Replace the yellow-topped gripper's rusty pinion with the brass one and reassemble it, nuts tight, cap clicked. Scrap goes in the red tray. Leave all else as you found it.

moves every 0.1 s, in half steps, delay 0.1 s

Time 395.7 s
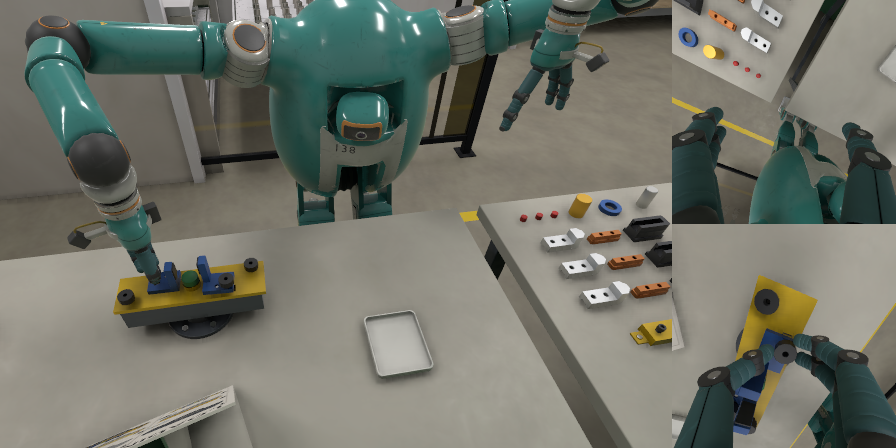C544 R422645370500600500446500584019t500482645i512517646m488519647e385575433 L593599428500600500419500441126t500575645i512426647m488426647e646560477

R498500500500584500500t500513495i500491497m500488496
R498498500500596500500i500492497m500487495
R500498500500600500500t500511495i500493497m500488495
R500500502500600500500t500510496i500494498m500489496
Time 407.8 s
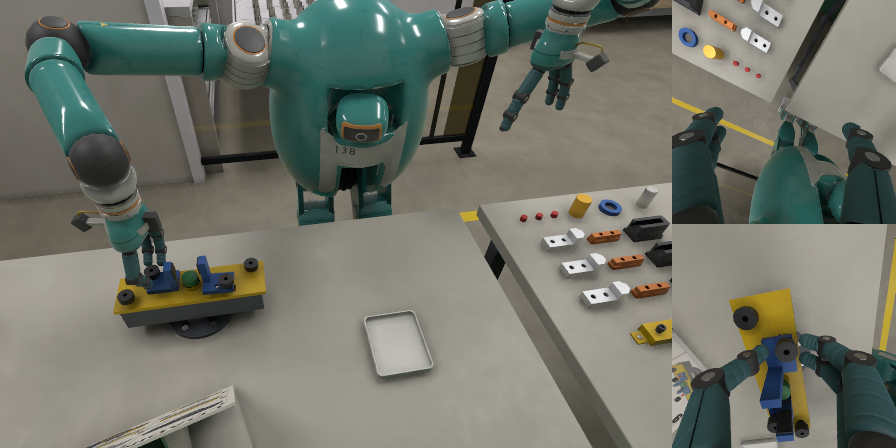C544 R422645370499600500485500599033t500475645i512525646m488524647e385575433 L593599428500600500419500441126t500575645i512426647m488426647e646560477

R502500500500440500500
R502500500500464500500t500504500m500495500
Rt500504501i500496501m500495500
R500500500500508500500t500504501i500496501
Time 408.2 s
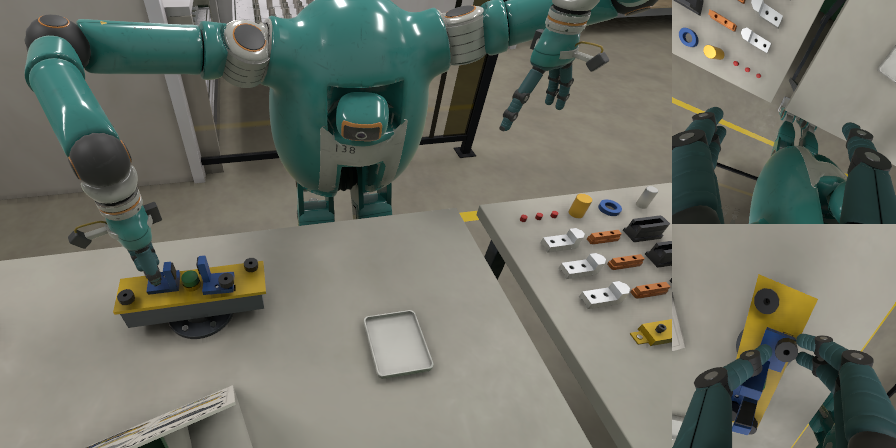C544 R422645370499600500442500581025t500479645i512521646m488520647e385574433 L593599428500600500419500441126t500575645i512426647m488426647e646560477

R500498500500536500500t500503500i500496500
R498498500500562500500t500504498i500498499m500497499
R498500500500582500500t500507497i500496498m500494498
R498500500500594500500t500506497i500497498
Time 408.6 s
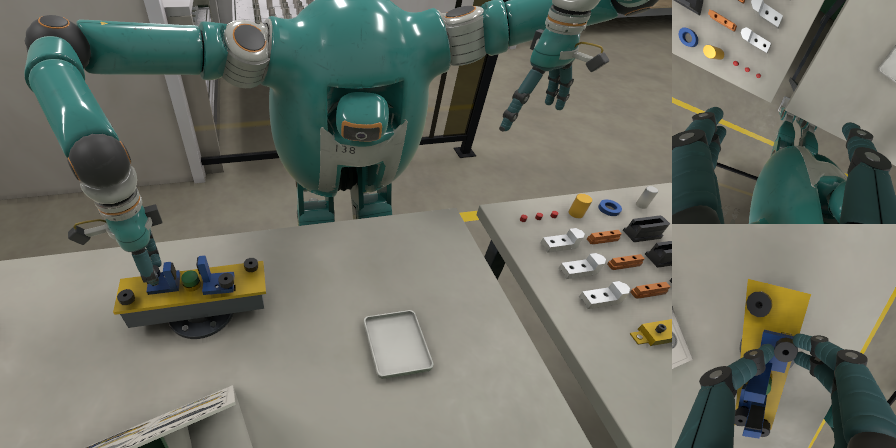C544 R422645370500600500462500593020t500481646i512518647m488518647e385574433 L593599428500600500419500441126t500575645i512426647m488426647e646560477

R498498500500598500500t500506497m500493497
R498498500500598502500t500508497i500495498m500492497
R498498500500596502500t500511496i500493498m500490497
R500500500500584500500t500507498i500496499m500494498
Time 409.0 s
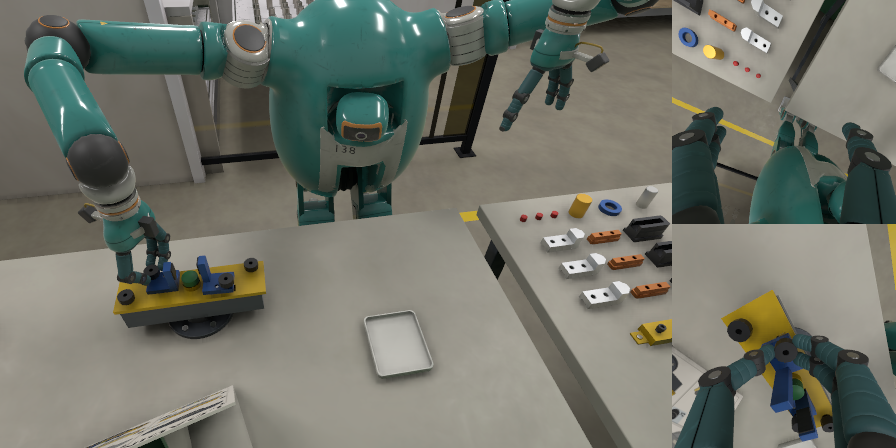C544 R422645370500600500532500595018t500482645i512517646m488517646e385575433 L593599428500600500419500441126t500575645i512426647m488426647e646560477

R500500502500556500500t500501500i500499500m500499500
R500498502500530500500t500498500i500502500m500502500
Rt500497500i500503500m500503500
R500500500500494500500t500497500i500504500m500504500
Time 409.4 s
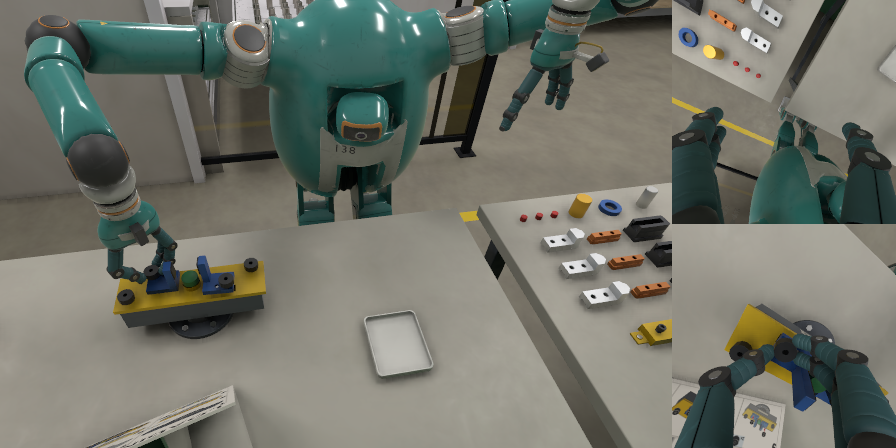C544 R422645370500600500570500572020t500481645i512518646m488518647e385575433 L593599428500600500419500441126t500575645i512426647m488426647e646560477

R500500500500470500500t500496500i500505500m500505500
R500500500500444500500t500496500
R502500498500420500500m500503500e502496498 Le500500502
R502500498500406500500t500498500i500502501
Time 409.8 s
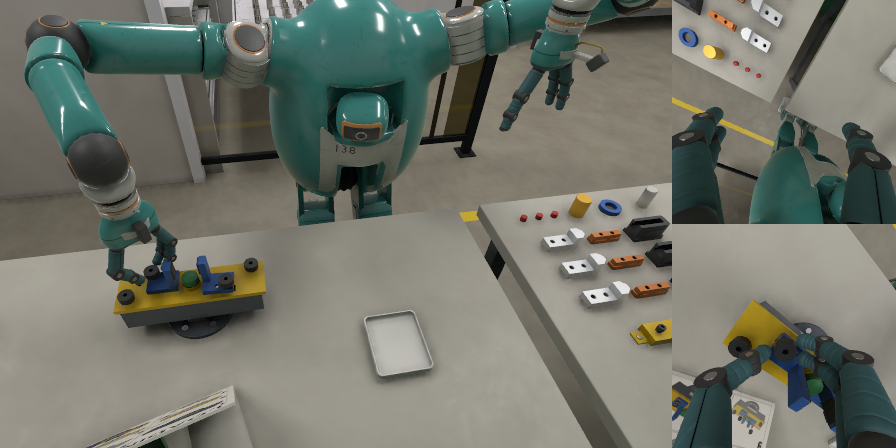C544 R422645370500600500554500584029t500477645i512523646m488523647e385575433 L593599428500600500419500441126t500575645i512426647m488426647e646560477

R502500500500402500500
R500500500500402500500
R500500500500404500500
R502500500500414498500t500505500i500495500m500495500
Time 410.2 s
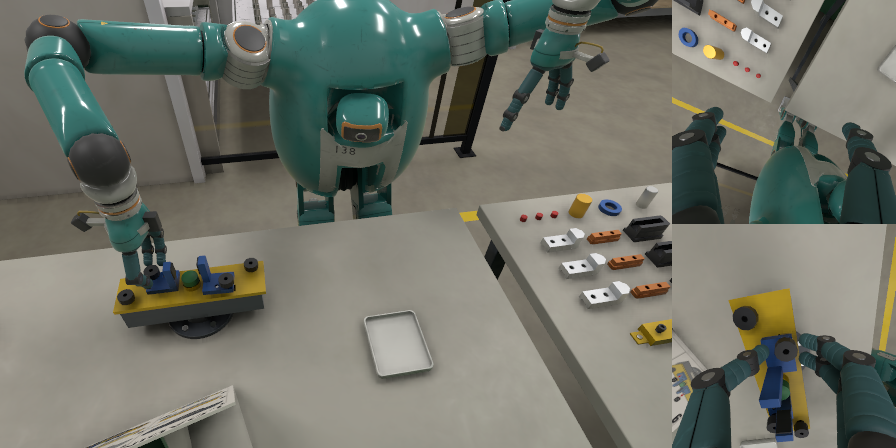C544 R422645370499600500485500599033t500475645i512525647m488524647e385574433 L593599428500600500419500441126t500575645i512426647m488426647e646560477

R502500500500438498500
R500500500500464500500t500505500i500494500m500495500
Rt500502500i500498500m500498500
R500500500500508500500t500506498i500495498m500495498
